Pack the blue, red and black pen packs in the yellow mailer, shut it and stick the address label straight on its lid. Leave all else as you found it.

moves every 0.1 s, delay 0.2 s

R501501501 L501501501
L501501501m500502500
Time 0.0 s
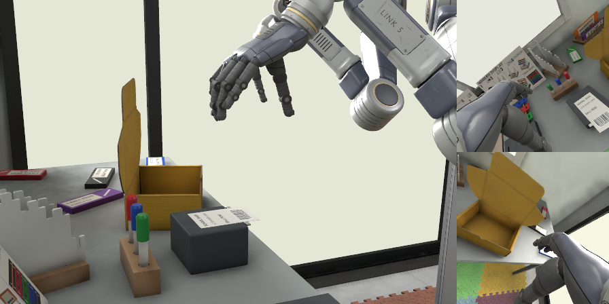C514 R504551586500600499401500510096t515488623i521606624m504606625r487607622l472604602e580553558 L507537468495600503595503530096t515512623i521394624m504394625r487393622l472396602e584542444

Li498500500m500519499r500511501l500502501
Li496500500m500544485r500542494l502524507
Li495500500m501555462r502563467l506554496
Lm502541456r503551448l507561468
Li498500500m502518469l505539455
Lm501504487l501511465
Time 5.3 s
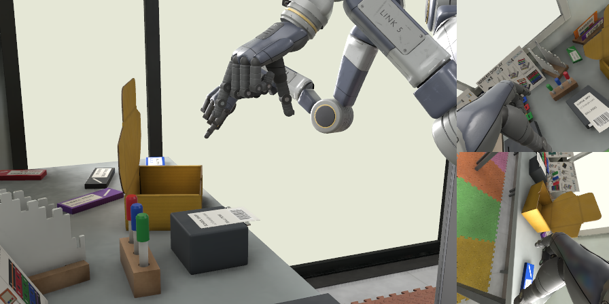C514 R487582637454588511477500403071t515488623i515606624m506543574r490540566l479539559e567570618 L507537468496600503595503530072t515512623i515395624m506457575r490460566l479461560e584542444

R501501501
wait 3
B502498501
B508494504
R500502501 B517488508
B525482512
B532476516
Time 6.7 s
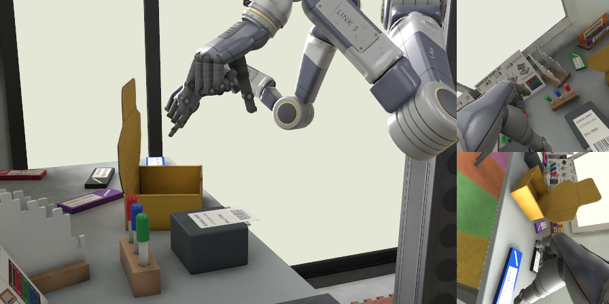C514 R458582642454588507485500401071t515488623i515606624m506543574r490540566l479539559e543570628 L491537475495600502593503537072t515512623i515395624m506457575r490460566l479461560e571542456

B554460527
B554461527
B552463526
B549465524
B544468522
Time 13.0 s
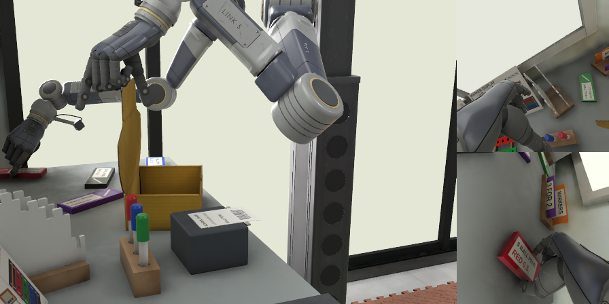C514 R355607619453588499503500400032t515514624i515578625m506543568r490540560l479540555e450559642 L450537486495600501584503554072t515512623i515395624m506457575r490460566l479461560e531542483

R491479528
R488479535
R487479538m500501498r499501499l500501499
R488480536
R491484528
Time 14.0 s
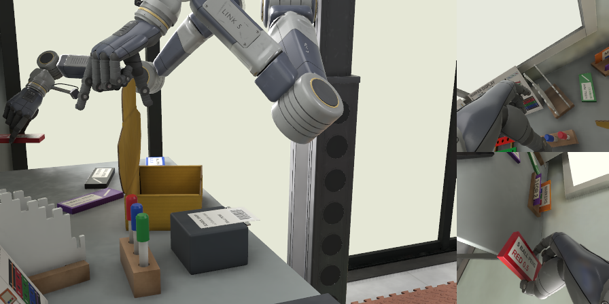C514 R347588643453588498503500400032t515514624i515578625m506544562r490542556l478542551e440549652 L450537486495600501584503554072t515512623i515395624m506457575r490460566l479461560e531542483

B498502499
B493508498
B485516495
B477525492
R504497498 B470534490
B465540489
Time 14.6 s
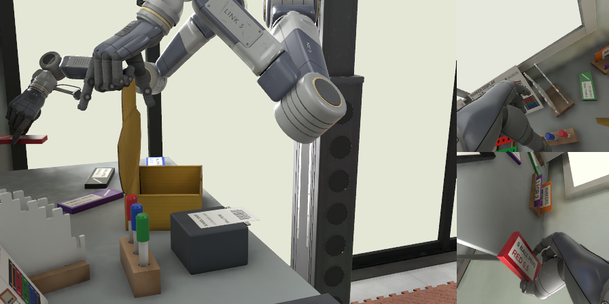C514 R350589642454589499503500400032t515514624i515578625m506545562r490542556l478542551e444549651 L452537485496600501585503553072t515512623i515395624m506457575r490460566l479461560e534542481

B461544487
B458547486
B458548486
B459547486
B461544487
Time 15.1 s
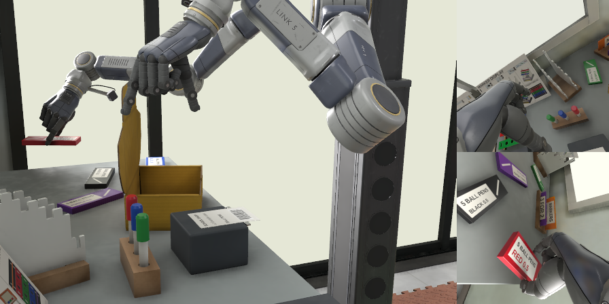C514 R378588635453588501498500400032t515514624i515578625m506545562r490542556l478542551e472549639 L473537473495600502587503549072t515512623i515395624m506457575r490460566l479461560e554542466

B465539488
B471532490
B478525493
B485517495
hold
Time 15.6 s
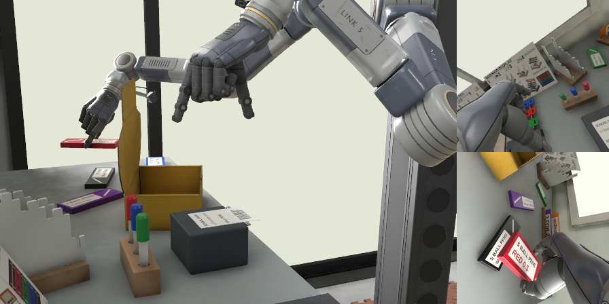C514 R407587626453588503493500400032t515514624i515578625m506545562r490542556l478542551e499549626 L494537460495600502589504545072t515512623i515395624m506457575r490460566l479461560e573542449

hold
hold
hold
hold
hold
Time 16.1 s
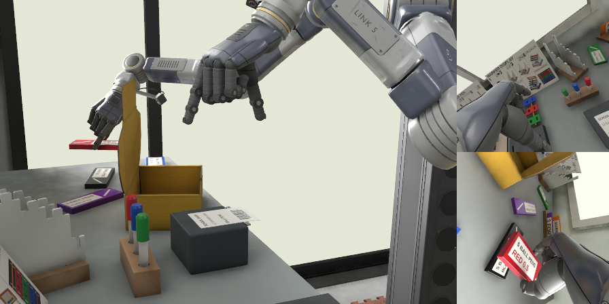C514 R411588625453588504492500400032t515514624i515578625m506545562r490542556l478542551e504549624 L496538458495600502590503544072t515512623i515395624m506457575r490460566l479461560e576542446

hold
hold
hold
hold
R512497500500501500500
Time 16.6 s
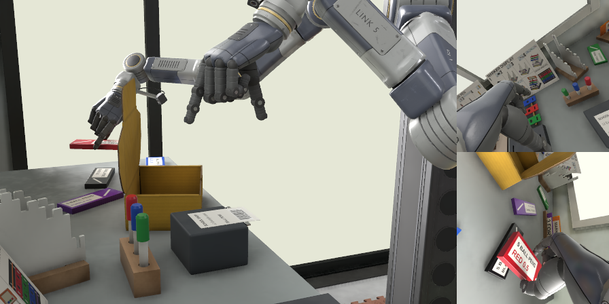C514 R411588624453588504492500400032t515514624i515578625m506545562r490542556l478542551e504549624 L497537458495600502590503544072t515512623i515395624m506457575r490460566l479461560e576542446

R524493498500504500500
R534492495500509500500
R539491493500514500500
R543491491500517500500
R544490489500519500500
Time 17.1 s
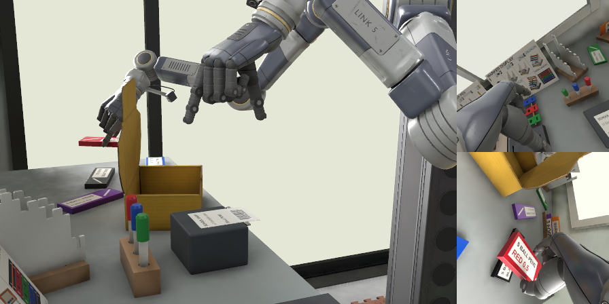C514 R418586624453588506488500401032t515514624i515578625m506545562r490542556l478542551e512557620 L496537458495600502590503544072t515512623i515395624m506457575r490460566l479461560e576542446

R544490486500519500500
R544491485500519500500
R542493482500519500500
R538495477499519501500
R533497471499519500500
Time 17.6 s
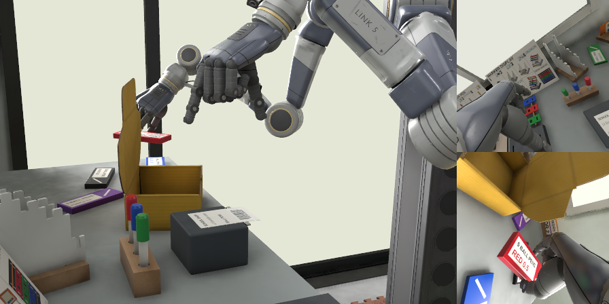C514 R444580617459588523453501412032t515514624i515578625m506544562r490542556l478542551e538572611 L497537458495600502590503544072t515512623i515395624m506457575r490460566l479461560e576542446

R528498467500519500500
R522499462500519500500
R518501460499519500500
R513502458499519500500
R510503457500520500500
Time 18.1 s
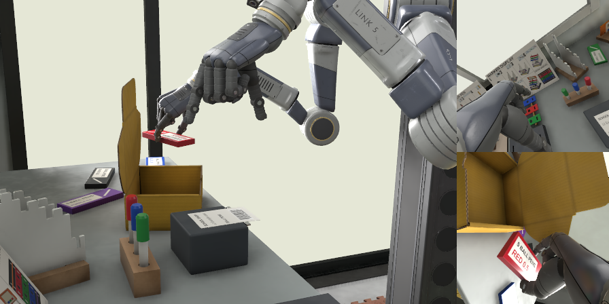C514 R461578601469588536425500434032t515514624i515578625m506544562r490542556l478542551e558575610 L497537458495600502590503544072t515512623i515395624m506457575r490460566l479461560e576542446

R506502456500520500500
R504502456500519500500
R503501456499519500500
R503501456499520500500
R502503458499519500500
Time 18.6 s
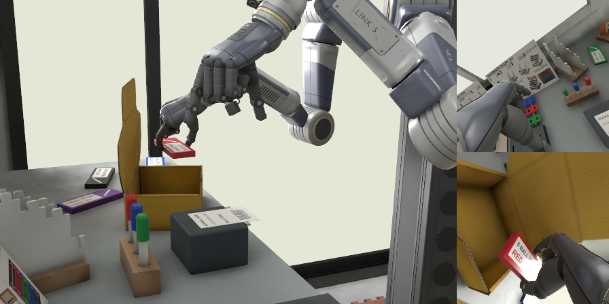C514 R466579577483588544407501464032t515514624i515578625m506544562r490542556l478542551e550574606 L497537458495600502590503544072t515512623i515395624m506457575r490460566l479461560e576542446

R501505462500517500500
R500507470500511500500
R500509479499506500500
R500508490
R500504497
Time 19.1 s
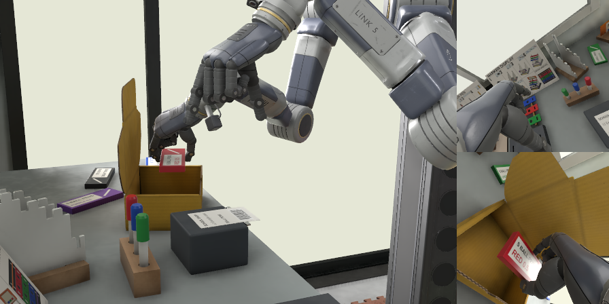C514 R467580557497588548400500494032t515514624i515578625m506544562r490542556l478542551e536569591 L497538457495600502590503544072t515512623i515395624m506457575r490460566l479461560e576542446

hold
hold
R499509501
R497519501
R495528502
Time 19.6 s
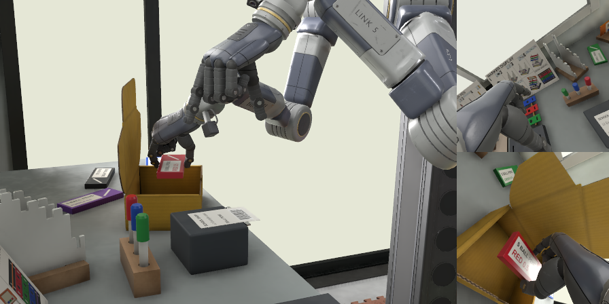C514 R467583553499588547400500497032t515514624i515578625m506544562r490542556l478542551e535568590 L497537458495600502590503544072t515512623i515395624m506457575r490460566l479461560e576542446

R494533501
R496533501
R499529501
R500524501
R500519500
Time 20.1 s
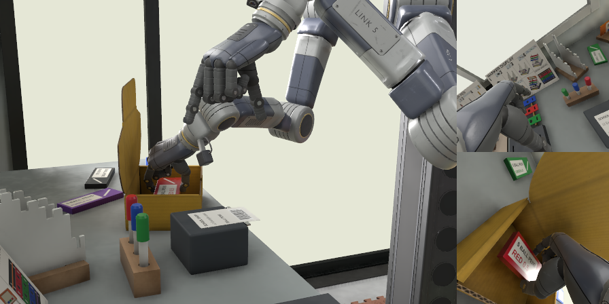C514 R464598553499588547400501497032t515514624i515578625m506544562r490542556l478542551e537569592 L497538457495600502590503544072t515512623i515395624m506457575r490460566l479461560e576542446

R500514500
R501512500t501514498i501486498r500501500
R501507501t500505500i500495500r500501500
Rt500499500i500501500r500499500
Rt500498500i500502500r500499500
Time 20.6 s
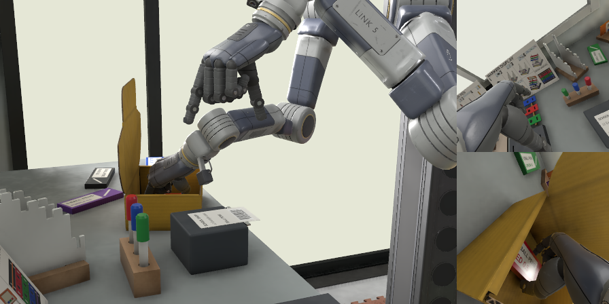C514 R464607553499588547400501497032t515514624i515579625m506544562r490543556l478542551e538570593 L497538457495600502590503544072t515512623i515395624m506457575r490460566l479461560e576542446

Rt500497500i500503500
Rt500496500i500503500
Rt500495500i500505500m500499505r500499504l501499504
Rt500497500m500498507r500499503l500499503
Rm500498508r500499507l501498505
Rm500500506l500499503
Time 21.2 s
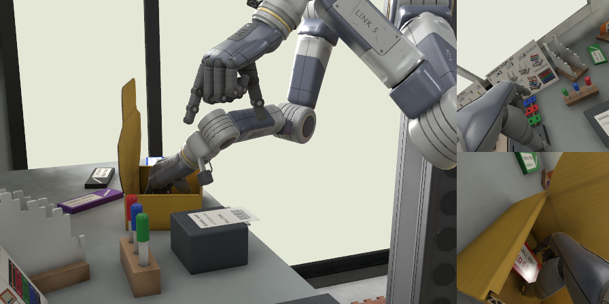C514 R464607553499588547400500497040t515509624i515584626m506544563r490542557l478541551e538570593 L497537457495600502590503544072t515512623i515395624m506457575r490460566l479461560e576542446

Rm500501505l500500503
Rr500500502l500500503
Rr500500502l501500502
Rr500500502
Rl501500501
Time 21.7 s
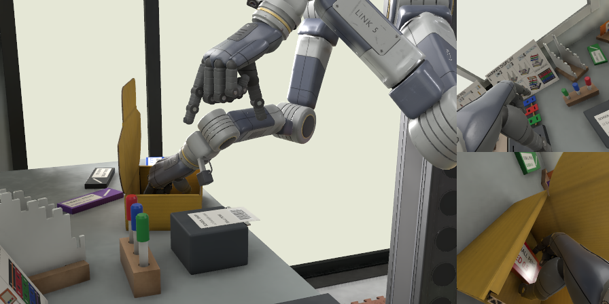C514 R464607553499588547400500497042t515507624i515586625m506543574r490540564l478540558e538570593 L497537457495600502590503544072t515512623i515395624m506457575r490460566l479461560e576542446

R501499501t500498500i500503500
R501490502
R501478504t500498500i500502500
R501465511498500500500
R503457519495500500500
R504460530491499499500
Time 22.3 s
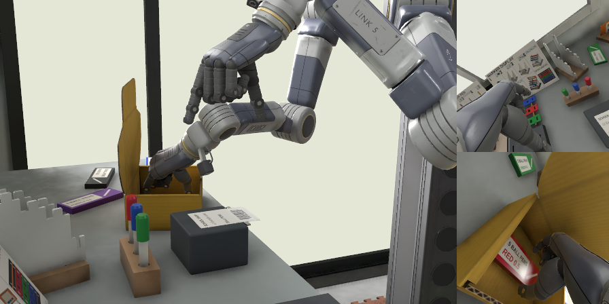C514 R464600554499589546400500497046t515505624i515589625m506543574r490541566l479540559e538570593 L497538457495600502590503544072t515512623i515395624m506457575r490460566l479461560e576542446

R503468539489499499500
R502480548487499499500
R500489554485499499500
R499496557484499499500
R498501557484498499500
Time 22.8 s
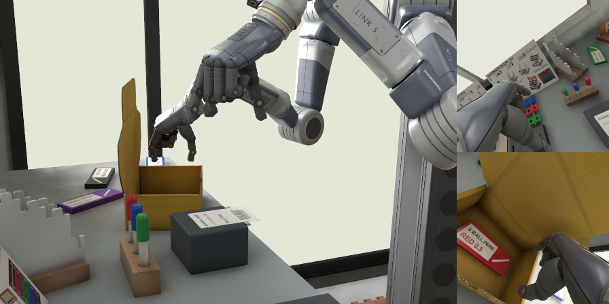C514 R466584570499595531400501495046t515505624i515589625m506543574r490541566l479540559e544573601 L497537458495600502590503544072t515512623i515395624m506457575r490460566l479461560e576542446

R495504556485498498500
R492506555485499498500
R488507554485499499500
R484508553485498499500
R482508552485498499500
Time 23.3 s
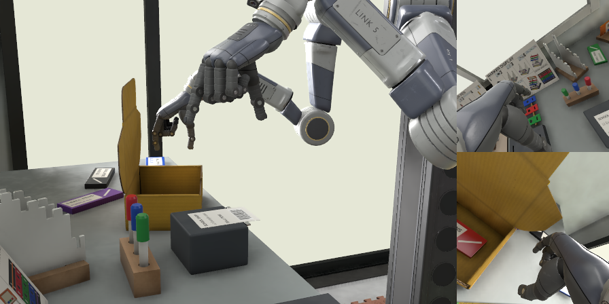C514 R463584602502600498400502492046t515505624i515589625m506543574r490541566l479540559e554575608 L497537458495600502590503544072t515512623i515395624m506457575r490460566l479461560e576542446

R481508552485498499500
R480509552485498499500
R480510552485499499500
R481512550485499499500
R482514545486499499500
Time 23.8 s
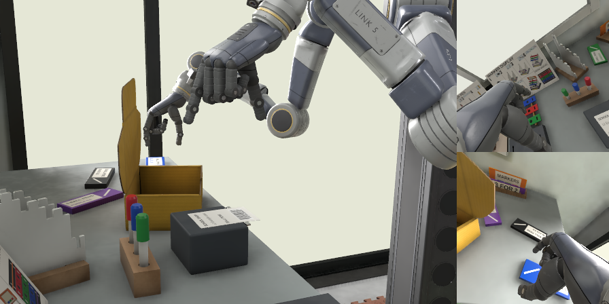C514 R453588629505595470401501488046t515505624i515589625m506543574r490541566l479540559e538572611 L497537458495600502590503544072t515512623i515395624m506457575r490460566l479461560e576542446

R487515532491499499500
R493515518496499499500
R498510507
R500504502
hold
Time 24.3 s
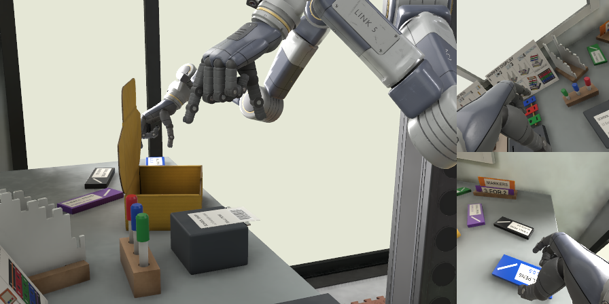C514 R446594647507588453401500486046t515505624i515589625m506543574r490541566l479540559e521563623 L496537458495600502590503544072t515512623i515395624m506457575r490460566l479461560e576542446

hold
hold
hold
R501508498t500499500
R501515497
R501518496
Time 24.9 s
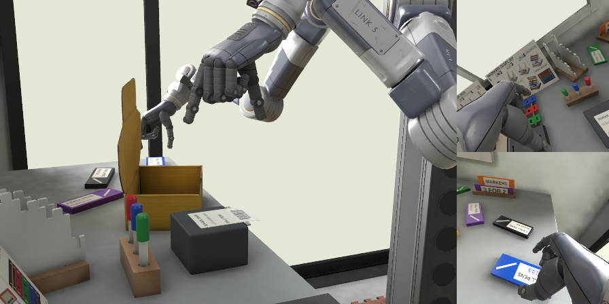C514 R445595647507588454401500486046t515505624i515589625m506543574r490541566l479540559e521563624 L496537458495600502590503544072t515512623i515395624m506457575r490460566l479461560e576542446

R501518497
R501517497
R501516497t500504500i500496500
R501515497t500505500
R501514498i500496500
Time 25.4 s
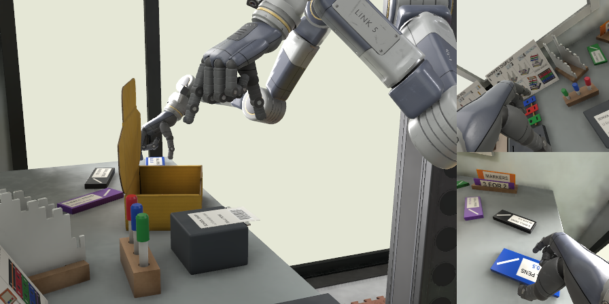C514 R446602645507588454401501486046t515504624i515589625m506543574r490541566l479540559e523564623 L497537458495600502590503544072t515512623i515395624m506457575r490460566l479461560e576542446

R501508499t500504500i500495500
R501503500t500504500i500495500
Ri500495500
Rt500504500i500495500
Ri500495500
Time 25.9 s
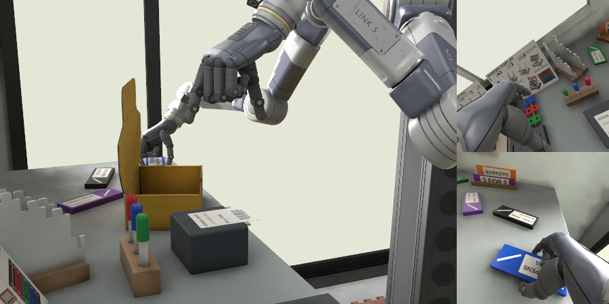C514 R446608644507588454401500486038t516510624i515582626m506543574r490541566l479540559e524565622 L497537458495600502590503544072t515512623i515395624m506457575r490460566l479461560e576542446

Rt499504500i500495500
Rt499503500i500497500
Rt500510499i501491499m500500498r500500498l500500499
Rt500516498i501484498m500500497r500500497l500500497
R501501501500500500500t500517498i501483497m500500497
R501499501t500518498i501481497m500500497r500500497l501500498
R501491500t500519498m500500497r500500497l501501498
R502482497t501519497m500500497l501501498
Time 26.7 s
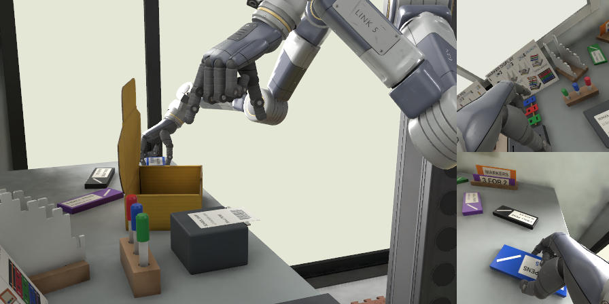C514 R446608644507588454401500486032t516513624i515578625m506543571r490540563l479540557e524565622 L497537458495600502590503544072t515512623i515395624m506457575r490460566l479461560e576542446

R507475486500501500500m500500497r500500497l500500498
R512473472m500500497l500500498
R516474461500501500500m500500497r500501497l500500498
R518476455500502500500
R519478453499502500500t501518497m500501497r500501498l500501498
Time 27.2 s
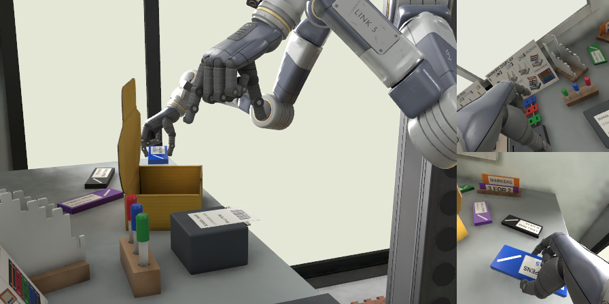C514 R449596636506589454401500488032t515514624i515578625m506544566r490540559l479540553e528568618 L497537458495600502590503544072t515512623i515395624m506457575r490460566l479461560e576542446

R519480453
R519481453499501500500
R519482453500502500500r499501499
R517486451
R515489449499501500500
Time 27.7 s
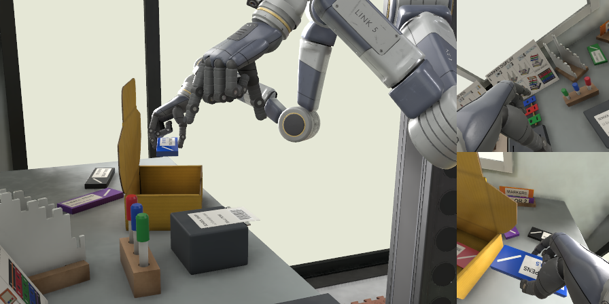C514 R459585610504589454400500491032t515514624i515578625m506545563r490541557l478541551e545574609 L497537458495600502590503544072t515512623i515395624m506457575r490460566l479461560e576542446

R512493448499502500500
R509495447499502500500
R506496446499502500500
R504497447
R504500448500502500500
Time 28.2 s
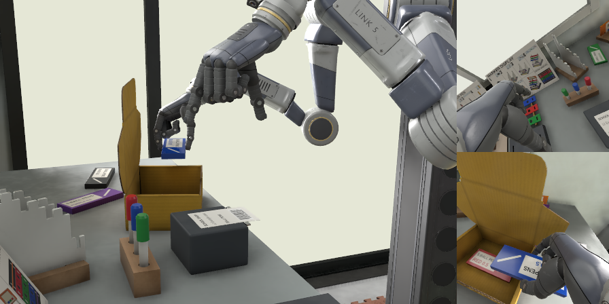C514 R466579581503589454400500494032t515514624i515578625m506545563r490542556l478541551e557575609 L497537458495600502590503544072t515512623i515395624m506457575r490460566l479461560e576542446

R503503451
R503507464499501501500
R502510478
R502508491
hold
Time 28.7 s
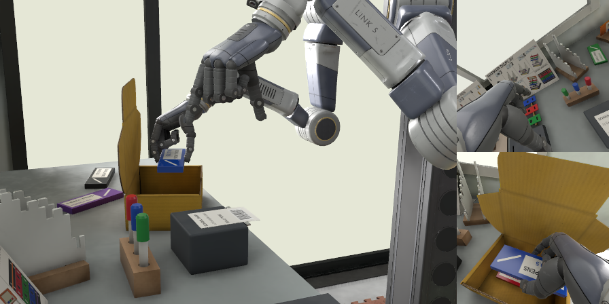C514 R467581556502589453400500497032t515514624i515578625m506545563r490542556l478541551e556575608 L496538457495600502590503544072t515512623i515395624m506457575r490460566l479461560e576542446

hold
R500501501
R500503501
R497511501
R495522500
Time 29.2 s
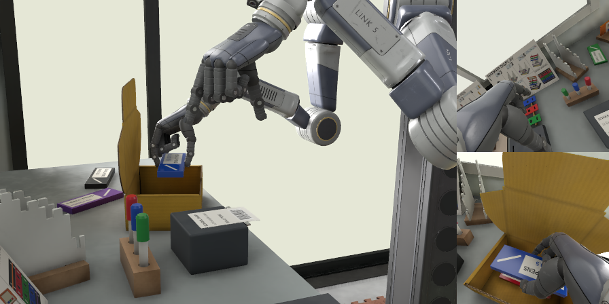C514 R467582555501588453400500497032t515514624i515578625m506545563r490542556l478541551e557575609 L497537458495600502590503544072t515512623i515395624m506457575r490460566l479461560e576542446

R494530500
R495533500
R498531501
R500526501
R500519501
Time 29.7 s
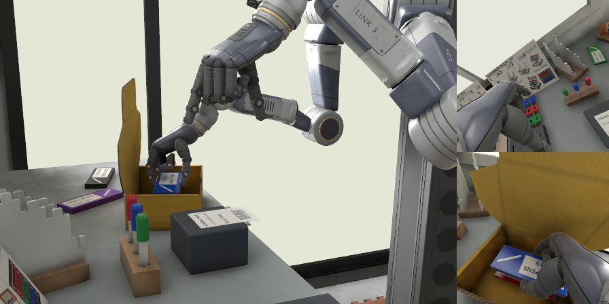C514 R464596554502588453400500497032t515514624i515578625m506545563r490542556l478541551e559575610 L497537458495600502590503544072t515512623i515395624m506457575r490460566l479461560e576542446

R501514501t501513498i501486498r500501500
R501508501t500505500i500495500
Rt500499500i500501500r500499500
R500501501t500498500i500502500r500499500
Rt500497500i500503500
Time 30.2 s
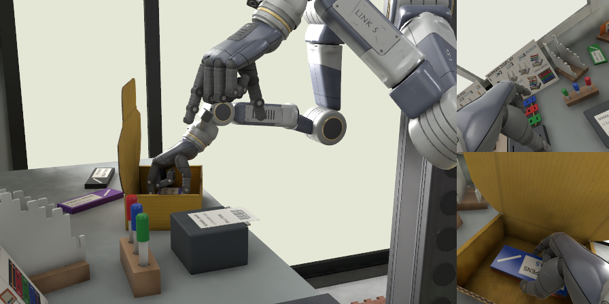C514 R464603554501588453400500497034t515513624i514579626m506545563r490543556l478541551e561575611 L497537458495600502590503544072t515512623i515395624m506457575r490460566l479461560e576542446

Rt500496500i500504500
Rt500496500i500505500m500499505r500500503l500500503
Rm500498507r500499504l500499503
Ri501502500m500499508r500499507l501498506
Rm500500506l501498504
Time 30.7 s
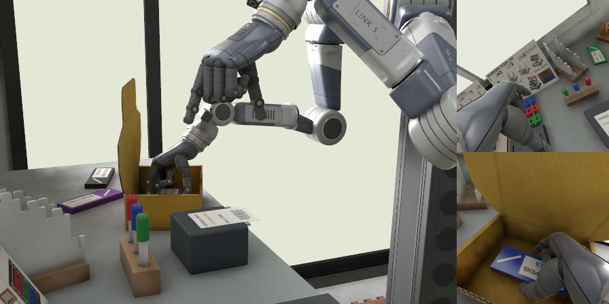C514 R464603554501588453400500497041t515508624i514585626m506544566r490541558l478541553e561575611 L497537458495600502590503544072t515512623i515395624m506457575r490460566l479461560e576542446

Rm500501504r500500504l500500503
Rt500501500r500500502l500500502
Rr500500502
Rm500500501
Rl500500501
R501499501t500497500i500503500
R501488501
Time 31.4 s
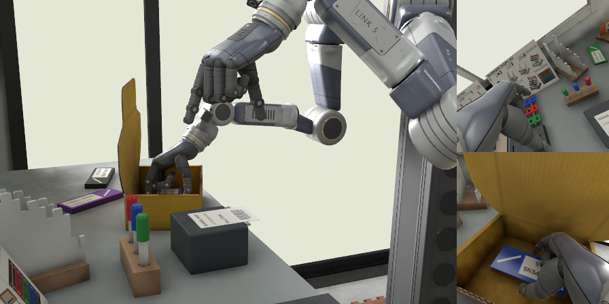C514 R464603554501588453400500497042t515508624i515586626m506544574r490540566l479539559e561575611 L497537458495600502590503544072t515512623i515395624m506457575r490460566l479461560e576542446

R501476503
R503464509
R505459517
R505464528
R504475539
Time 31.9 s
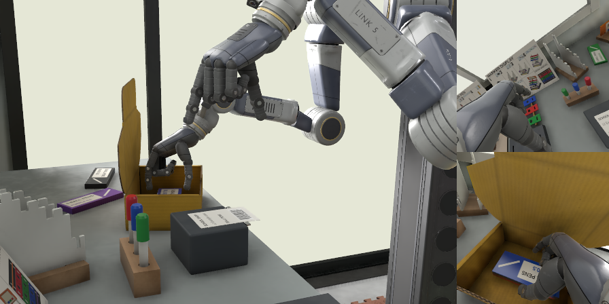C514 R465593556501588453400500497046t515505624i515589626m506544574r490541566l478539559e560575610 L497538457495600502590503544072t515512623i515395624m506457575r490460566l479461560e576542446

R503487548
R501496554
R499502556
R496506556500499499500
R490508552
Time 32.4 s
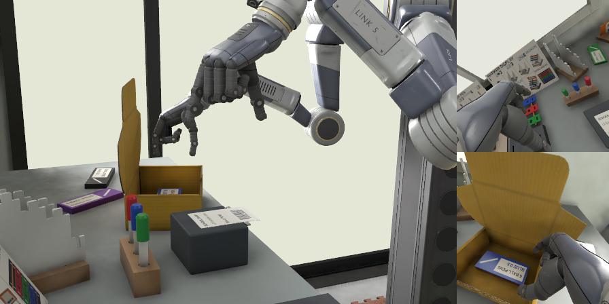C514 R466581578501588453400500497046t515505624i515589626m506544574r490541566l478539559e561575610 L497537458495600502590503544072t515512623i515395624m506457575r490460566l479461560e576542446

R482508547
R470508538e456495493
R459508529
R452508521
R448508518501500501500
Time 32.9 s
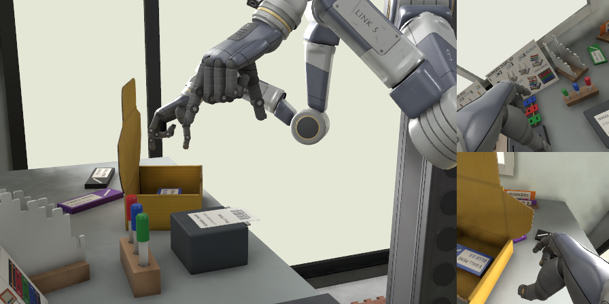C514 R458584604502588453400500496046t515505624i515589626m506544574r490541566l478539559e549574608 L497537458495600502590503544072t515512623i515395624m506457575r490460566l479461560e576542446

R447508515
R447509513501500500500
R447510512501500500500
R451512511
R463514508
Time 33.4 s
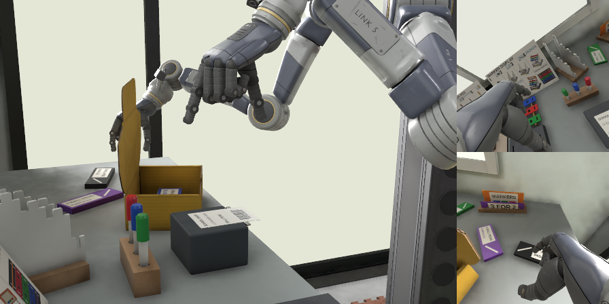C514 R430588613503588452400501495046t515505624i515589626m506544574r490541566l478539559e522565609 L497537458495600502590503544072t515512623i515395624m506457575r490460566l479461560e576542446

R477513504
R489509502
hold
hold
hold
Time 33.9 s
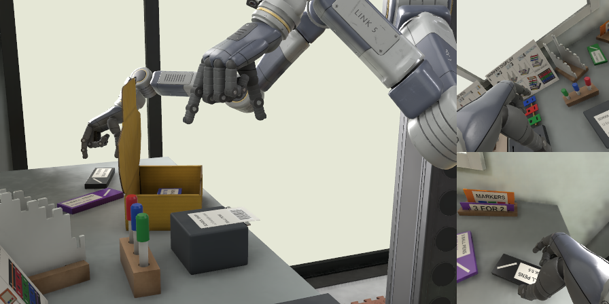C514 R413594617503588453400501495046t515505624i515589626m506544574r490541566l478539559e508555615 L496537458495600502590503544072t515512623i515395624m506457575r490460566l479461560e576542446

hold
hold
R501508498
R501515496
R501518495
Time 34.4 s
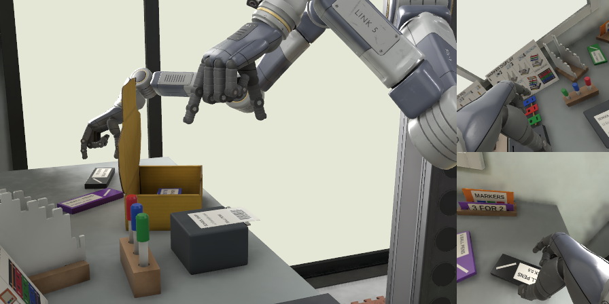C514 R413594617503588453400500495046t515505624i515589626m506544574r490541566l478539559e509555614 L497537458495600502590503544072t515512623i515395624m506457575r490460566l479461560e576542446

R500516497
R500517497
R500516498t500504500i500496500
R501515498t500505500
R501513498i500496500
